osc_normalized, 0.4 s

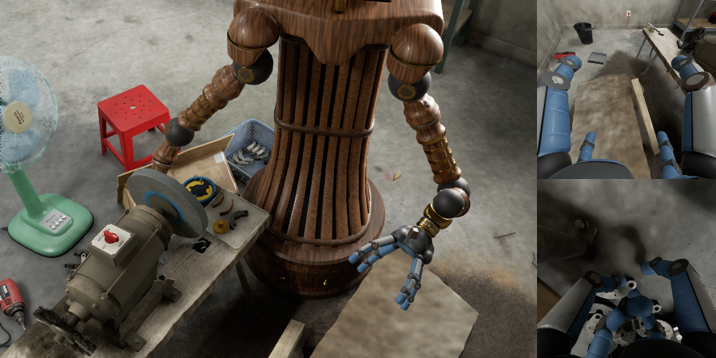R 258 -639 21, 5 9 -99, 66 -75 -3, 15, tips 0 -14 177, 48 0 179, -2 21 176, 26 0 113. L 642 195 745, 66 -56 -50, -13 -74 66, 195, tips 0 110 179, 110 0 179, 0 -110 179, -110 0 179. Base. Camera 1488 -30 2021, -67 -7 -74, -14 99 3

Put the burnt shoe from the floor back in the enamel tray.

[0.002, 0.004, -0.003, 0.000, 0.000, 0.000, 0.73, 0.000, -0.035, 0.006, 0.000, 0.000, 0.000, 0.013, -0.001, 0.005, 0.000, 0.000, 0.000, 0.000, 0.000, 0.000, 0.000, 0.000, 0.000, -1.00, 0.000, 0.000, 0.000, 0.000, 0.000, 0.000, 0.000, 0.000, 0.000, 0.000, 0.000, 0.000, 0.000, 0.000, 0.000]
